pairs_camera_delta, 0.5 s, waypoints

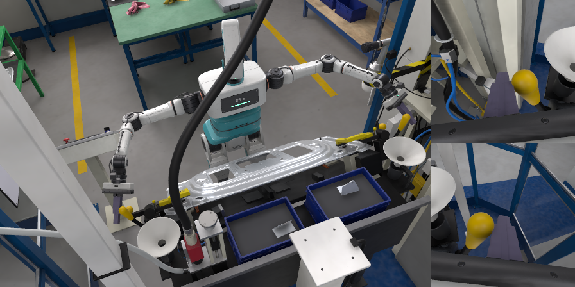R -431 338 1518, -2 99 -11, -99 -1 16, 0. L 983 -109 1738, 62 79 -1, -71 56 -43, 0. Base. Camera 1492, -10 -68 -73

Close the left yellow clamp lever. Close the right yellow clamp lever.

R: position x=+12 y=-92 z=-26 rotation rx=-0.9 ry=-0.9 rz=+0.3 grip=+14 | L: position x=-36 y=-61 z=-21 rotation rx=-0.3 ry=+0.9 rz=+0.2 | base forward=+0 left=+0 turn_left=+0.0
